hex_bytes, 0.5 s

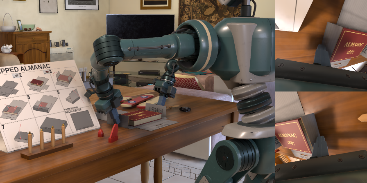R 99 418 1874, -28 90 -33, 59 44 68, 0. L -84 418 1667, 29 90 32, 59 -43 68, 0. Base. Camera 445, 0 18 98, 100 0 0

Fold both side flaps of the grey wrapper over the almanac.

80284787C3F87F87F4FD67FF7B287BBFE7EC806FFF800800800
